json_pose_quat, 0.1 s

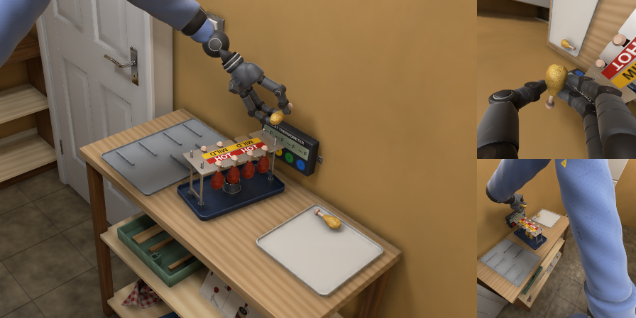R 184 -1122 283, -36 -68 -64, 46 47 -75, 24, tips 0 -28 176, 15 26 178, -15 12 178. Base. Camera -1177 -783 1103, 80 -14 -58, -12 -99 6
{"arm": {"position": [0.184, -1.122, 0.283], "rotation": [0.063, -0.302, -0.854, 0.418], "gripper": 0.024, "thumb": [0.000, -0.028, 0.176], "index": [0.015, 0.026, 0.178], "middle": [-0.015, 0.012, 0.178]}, "base": [0.000, 0.000, 0.000]}

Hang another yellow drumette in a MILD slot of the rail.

{"arm": {"position": [0.217, -1.098, 0.287], "rotation": [0.063, -0.380, -0.786, 0.484], "gripper": 0.010, "thumb": [0.000, -0.019, 0.174], "index": [0.015, 0.019, 0.176], "middle": [-0.015, 0.006, 0.175]}}
